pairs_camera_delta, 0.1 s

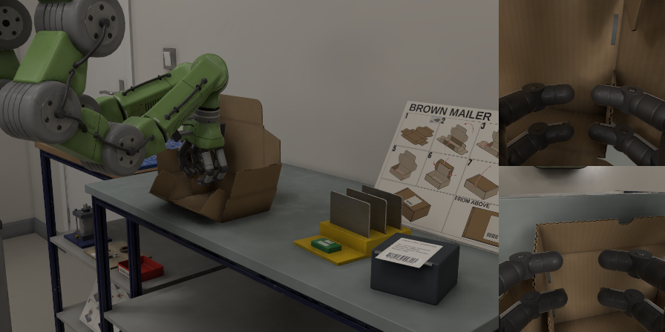R -114 32 1421, -11 91 39, -63 -37 68, 27, tips 18 -22 130, 18 21 130, -18 21 130, -18 -21 130. L -122 23 1627, 16 98 10, -62 2 78, 12, tips 18 14 131, 18 -14 130, -18 -14 130, -18 13 130. Base. Camera 462, -1 -97 -23

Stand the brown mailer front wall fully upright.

R: position x=-29 y=+31 z=-22 rotation rx=-0.5 ry=-0.3 rz=+0.9 grip=-6 thumb thumb_x=+0 thumb_y=+4 thumb_z=-1 index index_x=+0 index_y=-5 index_z=-2 middle middle_x=+0 middle_y=-6 middle_z=-2 ring ring_x=+0 ring_y=+5 ring_z=-2 | L: position x=-1 y=+11 z=+2 rotation rx=-1.2 ry=+0.0 rz=+0.5 grip=+1 thumb thumb_x=+0 thumb_y=+0 thumb_z=+0 ring ring_x=+0 ring_y=+14 ring_z=+8 | base forward=+0 left=+0 turn_left=+0.0
